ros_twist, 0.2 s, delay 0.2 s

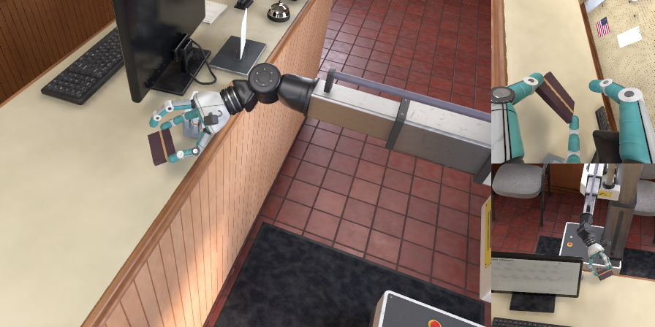R -76 920 114, -58 72 -38, 56 69 46, 84, tips 0 -59 146, 31 18 145, -47 29 147. Camera -623 530 733, 64 23 -73, 38 -92 5

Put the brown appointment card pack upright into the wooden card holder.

twist: {linear: {x: -0.001, y: 0.001, z: 0.097}, angular: {x: 0.00, y: 0.00, z: 0.00}}
gripper: {position: 0.074}
thumb: {thumb_x: 0.000, thumb_y: -0.005, thumb_z: 0.002}
index: {index_x: 0.008, index_y: 0.004, index_z: 0.003}
middle: {middle_x: -0.008, middle_y: 0.007, middle_z: 0.002}
